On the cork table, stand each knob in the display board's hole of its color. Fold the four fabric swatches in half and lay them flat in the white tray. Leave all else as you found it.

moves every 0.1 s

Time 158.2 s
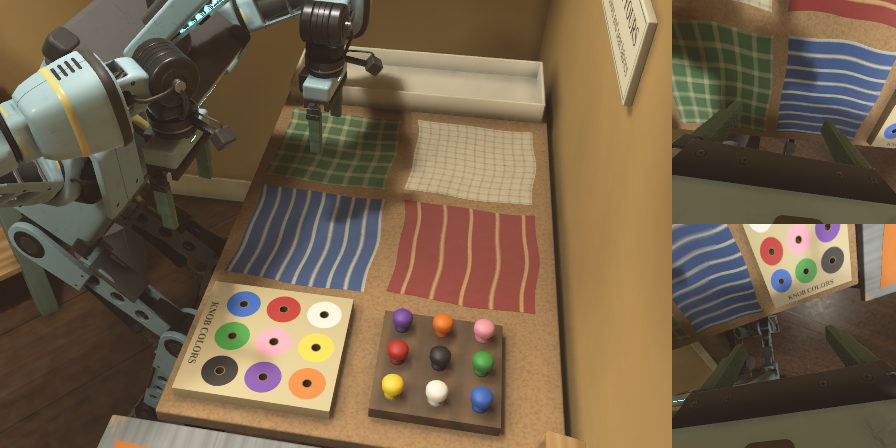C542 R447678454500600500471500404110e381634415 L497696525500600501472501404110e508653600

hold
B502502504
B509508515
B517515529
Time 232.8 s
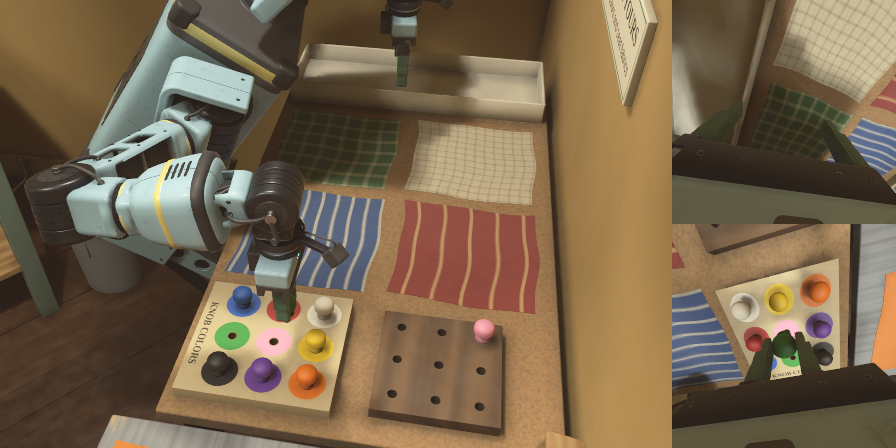C542 R479707426500600500482500402031e407666440 L534696581500600501498501400110e525653656

R454500509e459500527
R456501508e462502528
R464508507e470505524
R474516505
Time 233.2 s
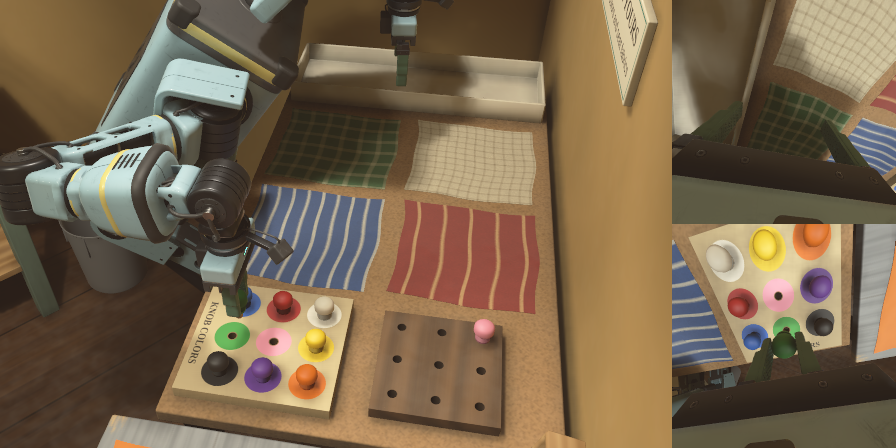C542 R462710430500600500482500402031e390668452 L534696581500600501498501400110e525653656

R487520502
R496519501e495512502
R499515500e498513499
R500510499
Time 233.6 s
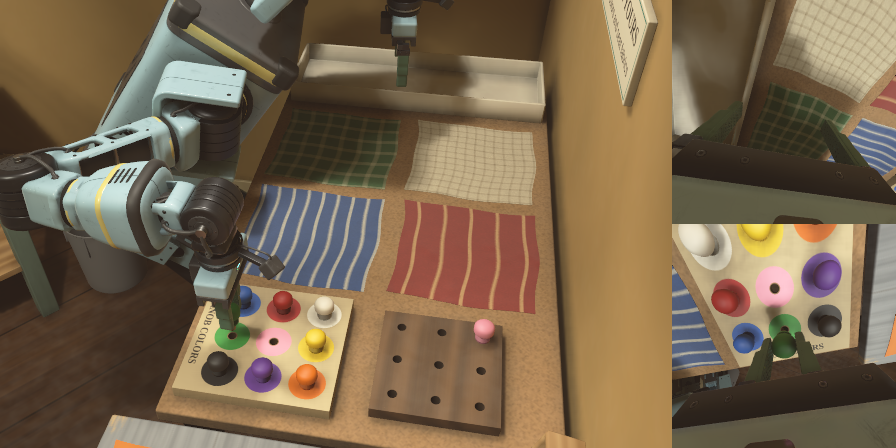C542 R459718430500600500482500402031e387672454 L534696581500600501498501400110e525653656

R500504500
hold
R500500500
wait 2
R500501500
R500502499
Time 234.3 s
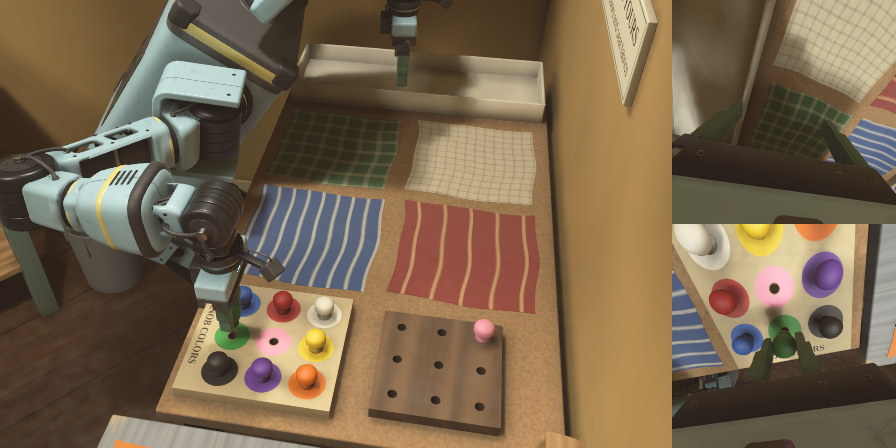C542 R459718430500600500482500402031e387672454 L534696581500600501498501400110e525653656

R500504499
R500506499
R500507500
R500508500
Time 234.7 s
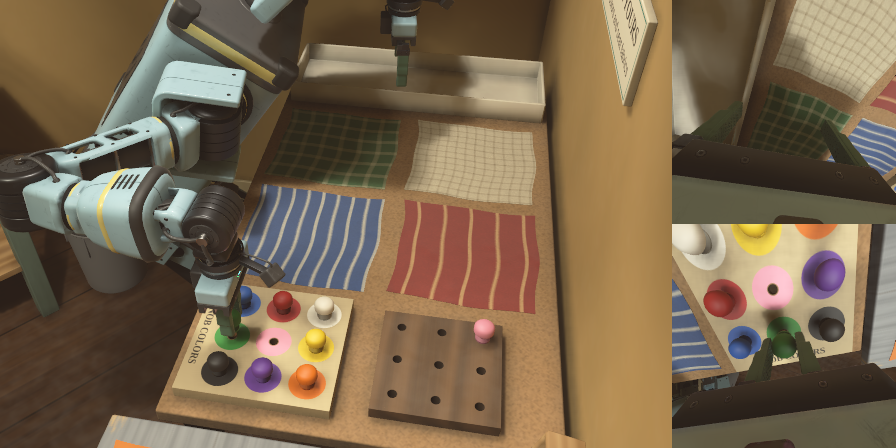C542 R459721430500600500482500402031e387673454 L534696581500600501498501400110e525653656

R500508500
R500508500
R500507500
R500507500
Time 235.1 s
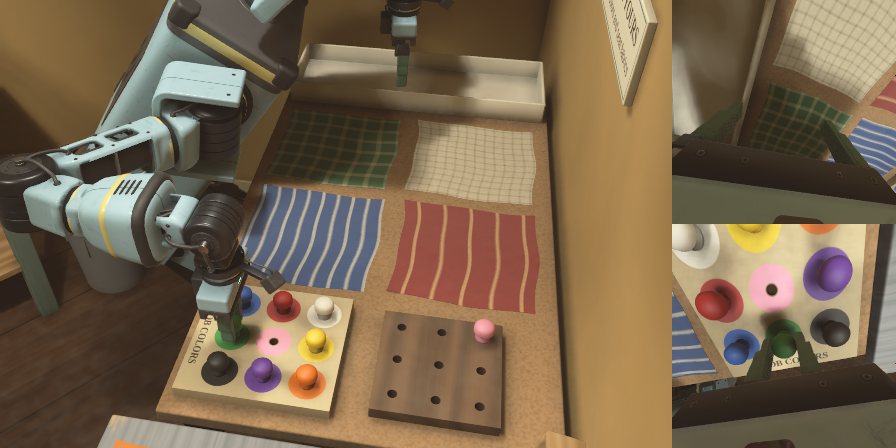C542 R459724430500600500482500402031e387673454 L534696581500600501498501400110e525653656

R501505500
R501503500
hold
hold
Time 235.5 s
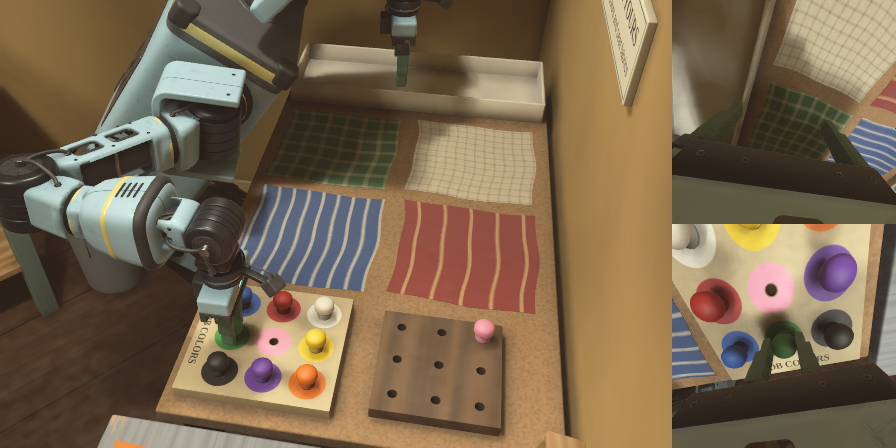C542 R459726430500600500482500402031e387673454 L534696581500600501498501400110e525653656

R501501500500500499519
hold
hold
hold
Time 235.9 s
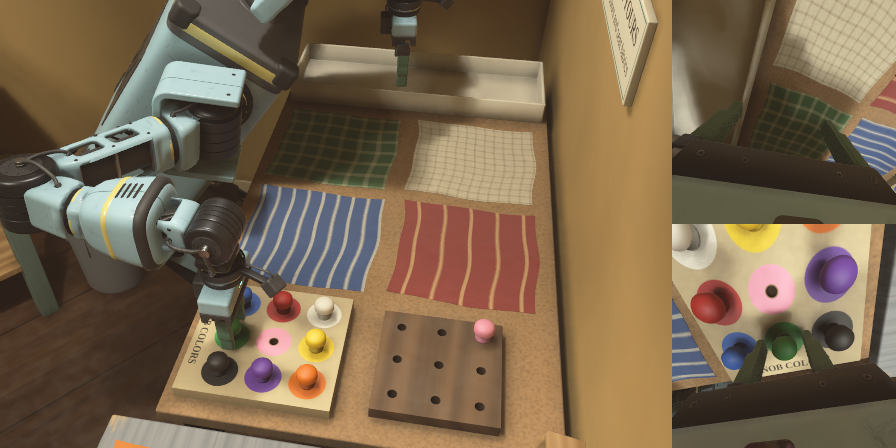C542 R459726430500600500482500402050e386673454 L534696581500600501498501400110e525653656

hold
hold
R499496500
R499492500e502502499
R499487500500500501500
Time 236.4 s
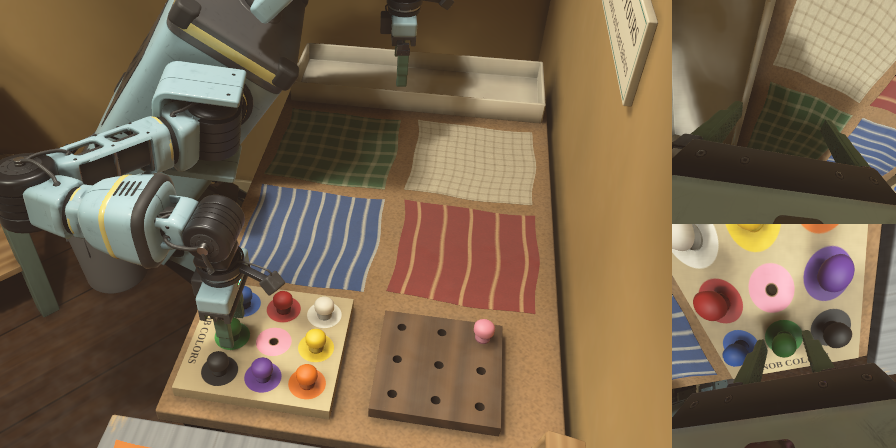C542 R459724430500600500482500402050e386674454 L534696581500600501498501400110e525653656

R500482500
R502476500
R507473500
R521479500e519494483
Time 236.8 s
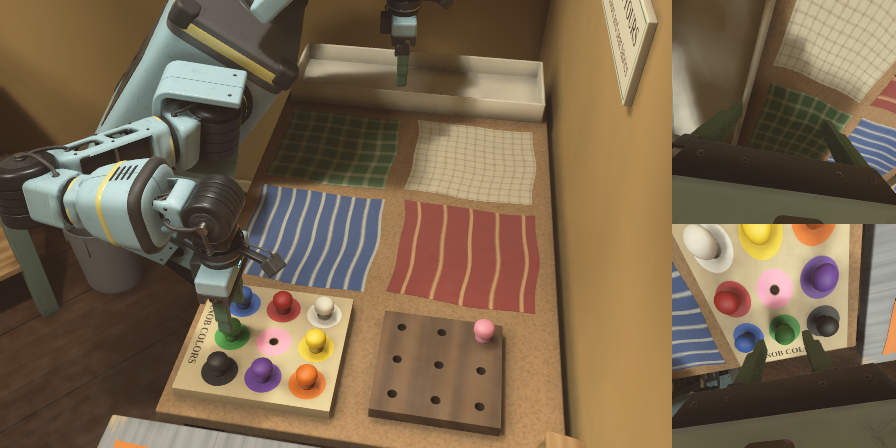C542 R460714430500600500482500402050e388670453 L534696581500600501498501400110e525653656

R534488499e529496475
R542495499e536497472
R544499499e539499473
R544500499e540502475
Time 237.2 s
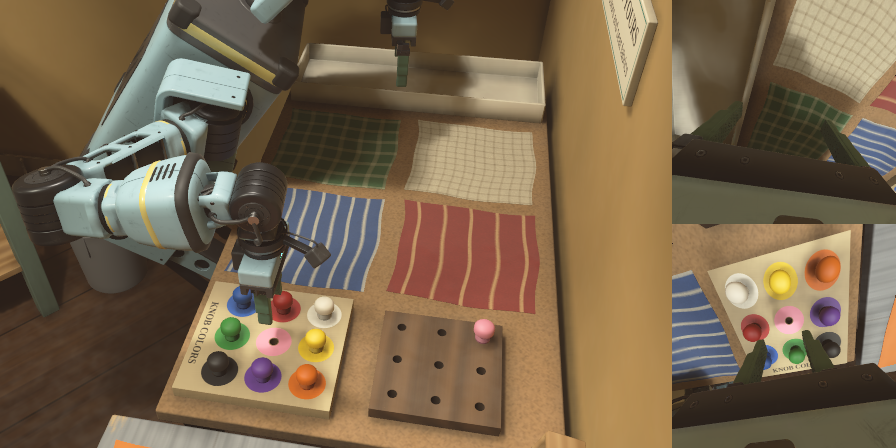C542 R478711429499600500482500402050e403669442 L534696581500600501498501400110e525653656

R544500499
R544500499
R544500499
R544500499
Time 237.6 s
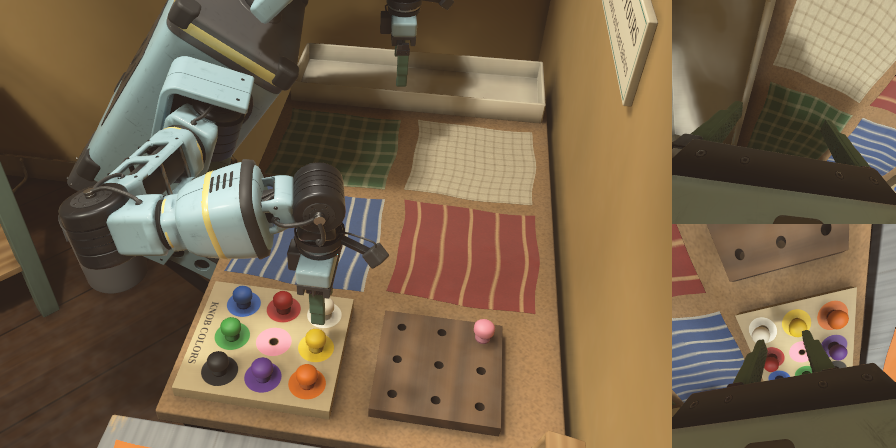C542 R497711429499600500482500402050e423671433 L534696581500600501498501400110e525653656

R544500499
R544500499
R544500499
R544500499
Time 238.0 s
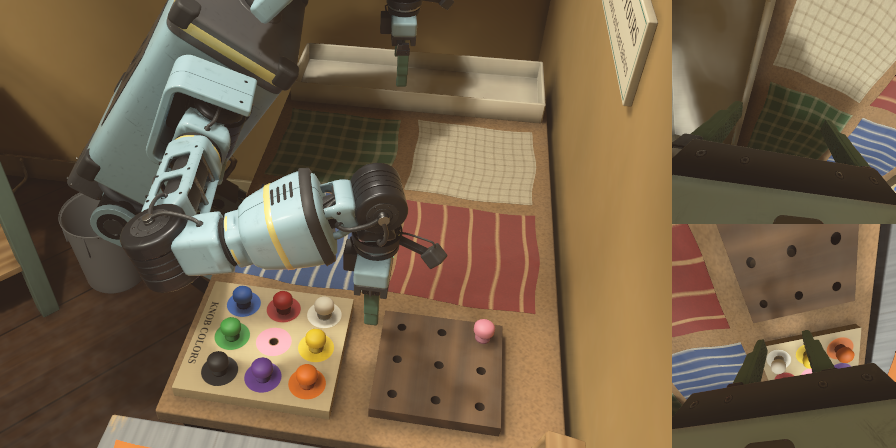C542 R517711429499600500482500402050e444678429 L534696581500600501498501400110e525653656

R544500499
R544499499
R544499499e549513509
R545500499e547507512
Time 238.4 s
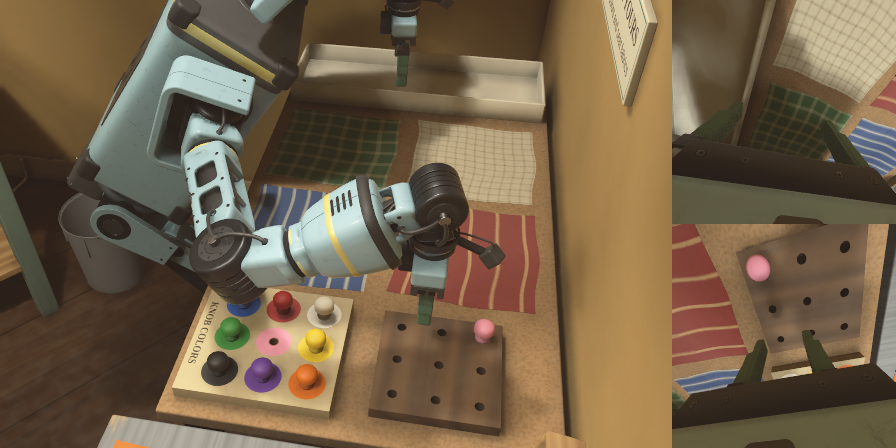C542 R537711428499600500482500402050e467686431 L534696581500600501498501400110e525653656

R544501499499499499500e545502514
R542505499e539496514
R538511499
R524520498
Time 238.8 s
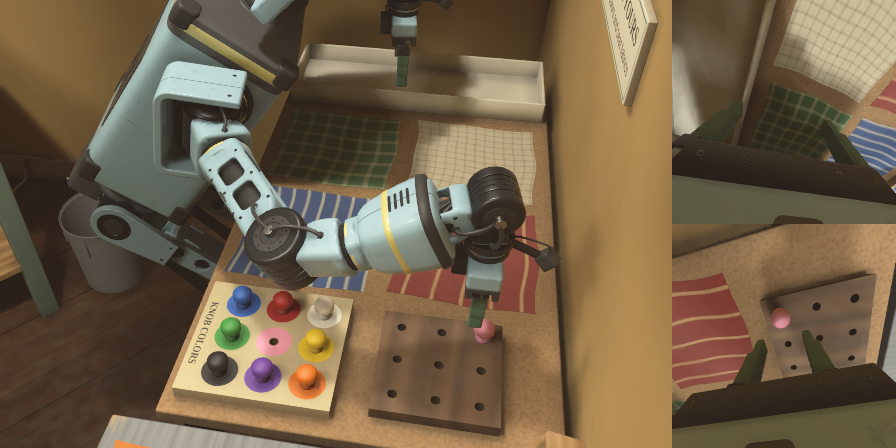C542 R555714428499600500483500402050e484686438 L534696581500600501498501400110e525653656

R511527499
R503526498
R501521499
R500515500
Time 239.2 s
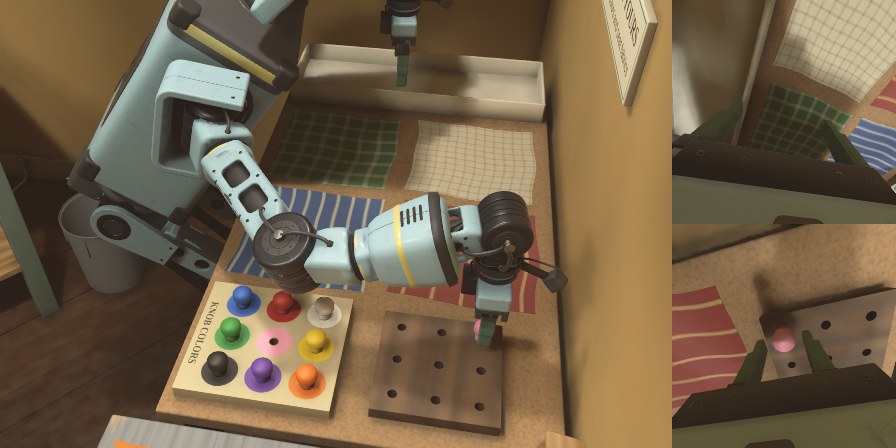C542 R558725428500600499483499402050e485690438 L534696581500600501498501400110e525653656

R500509500
R500504499
hold
hold
